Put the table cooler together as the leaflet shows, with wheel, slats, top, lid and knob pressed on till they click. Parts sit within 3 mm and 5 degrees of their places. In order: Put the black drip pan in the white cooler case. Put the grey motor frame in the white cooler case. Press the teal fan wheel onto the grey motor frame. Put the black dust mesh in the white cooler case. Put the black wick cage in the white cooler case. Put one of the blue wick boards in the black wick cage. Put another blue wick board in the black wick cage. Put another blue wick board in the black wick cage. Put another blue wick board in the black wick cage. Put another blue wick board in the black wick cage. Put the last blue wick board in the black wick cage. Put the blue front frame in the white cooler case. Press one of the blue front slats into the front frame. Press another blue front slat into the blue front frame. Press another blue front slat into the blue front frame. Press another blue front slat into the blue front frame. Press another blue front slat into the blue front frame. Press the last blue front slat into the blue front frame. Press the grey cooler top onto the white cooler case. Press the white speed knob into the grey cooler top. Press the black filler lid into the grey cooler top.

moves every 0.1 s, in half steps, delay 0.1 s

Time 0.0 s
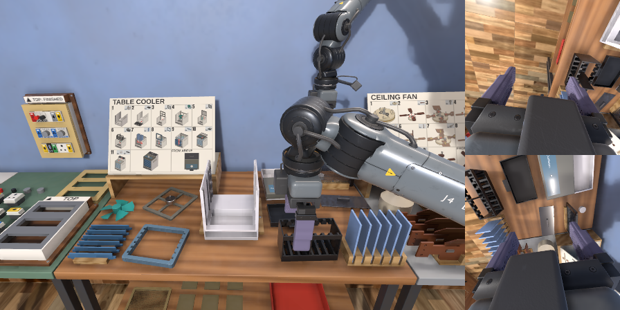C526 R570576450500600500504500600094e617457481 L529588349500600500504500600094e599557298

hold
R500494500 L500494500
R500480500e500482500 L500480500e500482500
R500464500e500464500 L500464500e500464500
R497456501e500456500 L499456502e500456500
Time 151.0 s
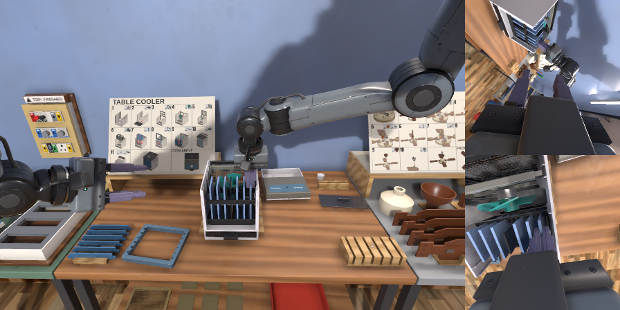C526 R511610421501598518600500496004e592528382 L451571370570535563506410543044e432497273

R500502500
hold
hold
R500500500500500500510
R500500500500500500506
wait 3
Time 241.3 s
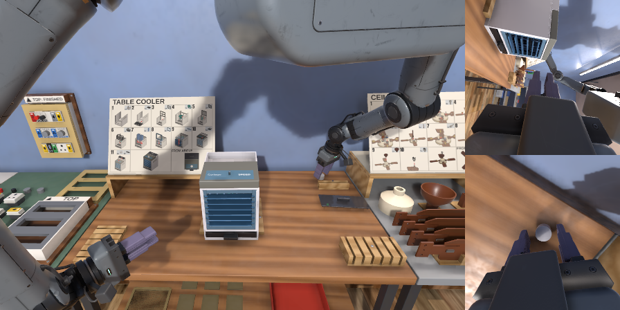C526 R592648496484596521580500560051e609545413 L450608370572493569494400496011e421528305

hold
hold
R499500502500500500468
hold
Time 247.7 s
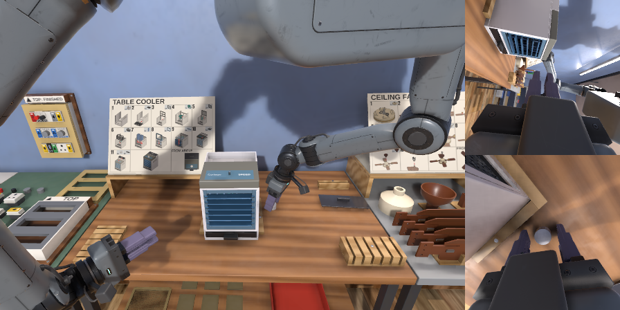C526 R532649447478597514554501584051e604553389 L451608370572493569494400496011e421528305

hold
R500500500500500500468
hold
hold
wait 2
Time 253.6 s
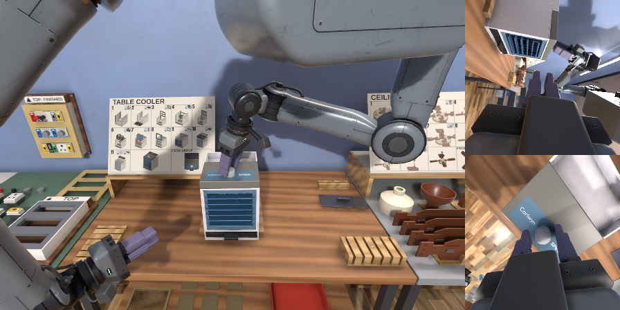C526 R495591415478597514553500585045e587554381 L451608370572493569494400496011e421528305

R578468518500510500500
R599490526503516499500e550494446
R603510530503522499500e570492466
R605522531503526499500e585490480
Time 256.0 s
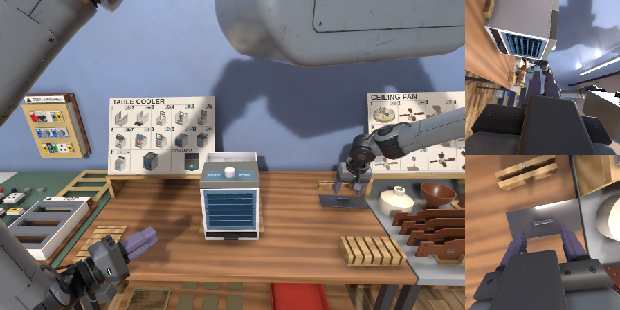C526 R599635446504594534599500486063e646533371 L451608370572493569494400496011e421528305

R503534514
R505564526
R501556524
R501532510
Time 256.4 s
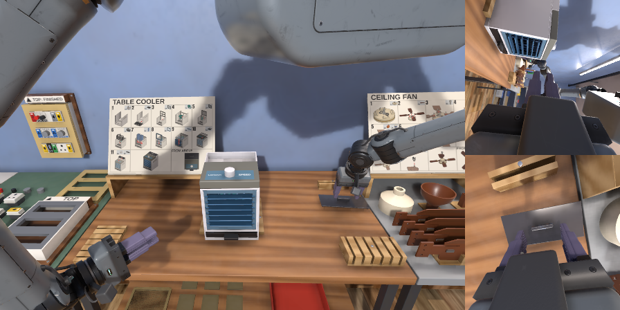C526 R600644450505594534599500486063e641538375 L451608370572493569494400496011e421528305

R503514502
hold
hold
R498498499500500500468
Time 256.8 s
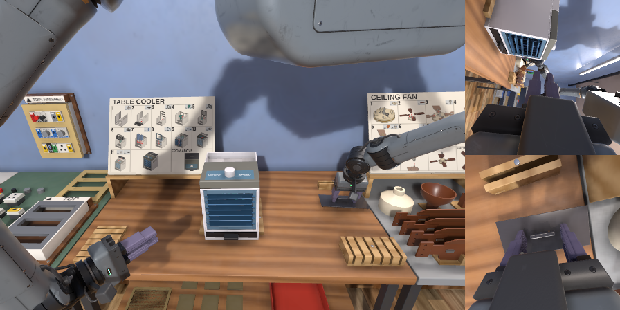C526 R600647451505594534599500486063e640538375 L451608370572493569494400496011e421528305

hold
R500500500
hold
hold
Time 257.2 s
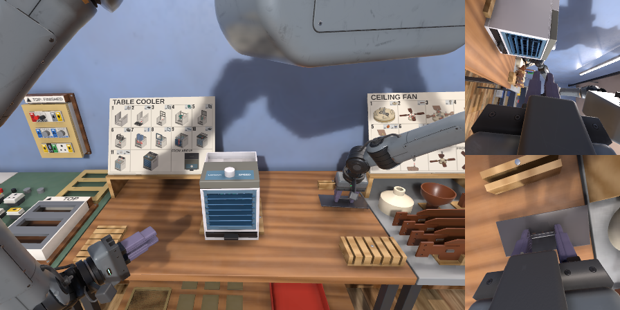C526 R600647451505594534599500486043e640538375 L451608370572493569494400496011e421528305

hold
R500498500
R497482501e512492503
R491462499
R472440497
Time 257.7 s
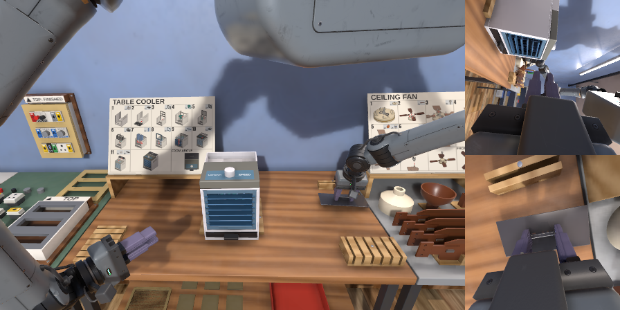C526 R599642451504594534599500486043e642537375 L451608370572493569494400496011e421528305

R451422496500498500500
R438418495
R433420494
R430422492
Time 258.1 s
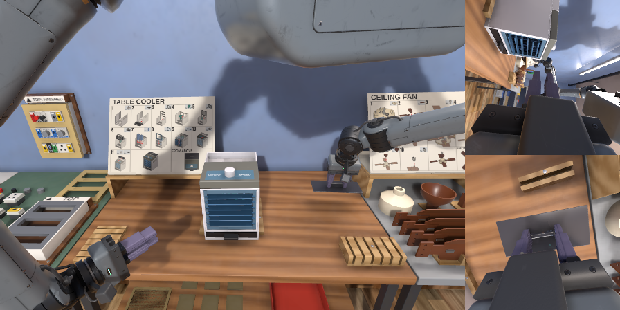C526 R587625449504594534599500487043e643536373 L451608370572493569494400496011e421528305

R429422494
R429424494
R426424495
R424426493
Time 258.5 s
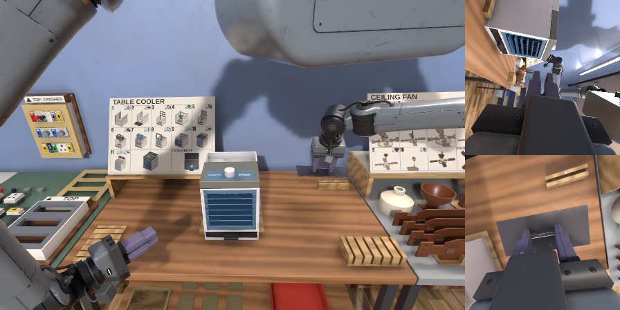C526 R571608448504594534599500487043e639539375 L451608370572493569494400496011e421528305

R423430492498498499500
R420432493
R415436493500498500500
R413444493
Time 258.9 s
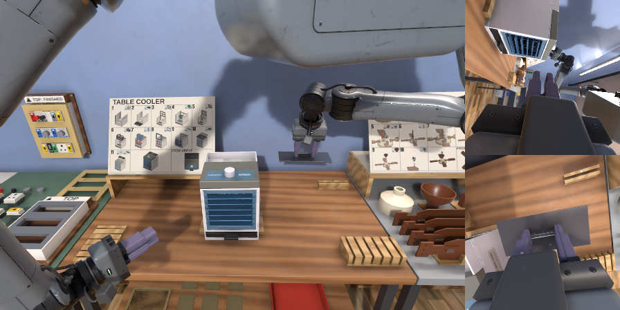C526 R553593446504594534599500488043e631544386 L451608370572493569494400496011e421528305

R407454495e426528551
R399466497500498500500
R395476499
R396486502500496500500
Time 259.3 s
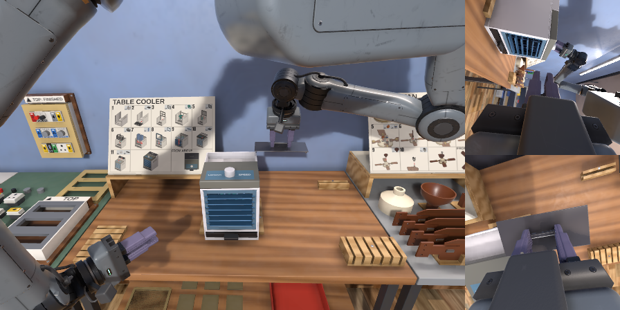C526 R532585445504594534599499489043e614549398 L451608370572493569494400496011e421528305

R396492502499496502500
R396498502499496502500
R396502502499496502500
R402512499499494502500
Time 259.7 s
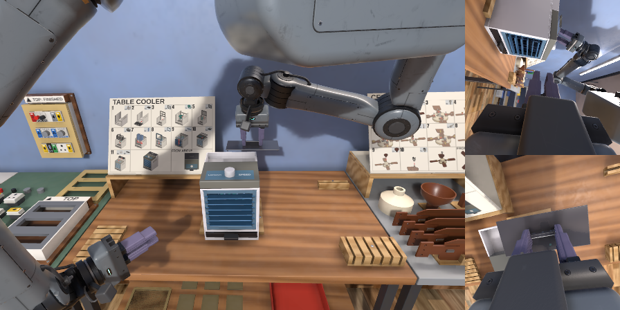C526 R509584446503594534600499492043e593550406 L451608370572493569494400496011e421528305

R416522495500492500500
R451526496500494500500
R482524498501496503500
hold
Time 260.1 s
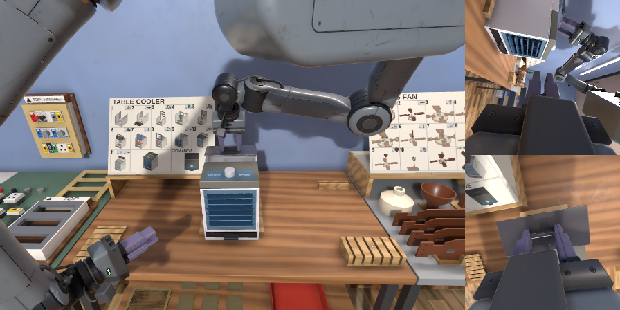C526 R496589445501594534600500497043e584549409 L450608370572493569494400496011e421528305

R503504499
R500500500
hold
hold
R500504500498500499500
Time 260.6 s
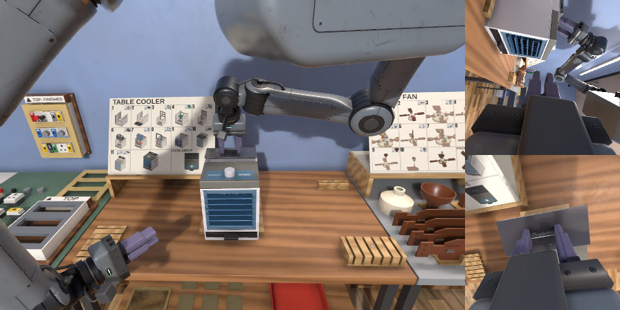C526 R497590445501594534600500497043e584549409 L451608370572493569494400496011e421528305

R500510500
R500514500
R500516500
R500514500
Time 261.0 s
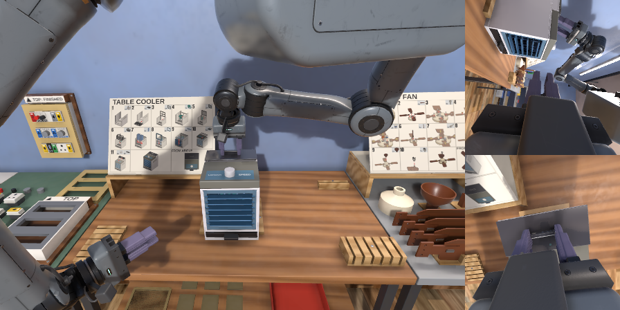C526 R497593445501594534600500497043e584549408 L451608370572493569494400496011e421528305

R500512500
R500516500
R500518500
R500506500
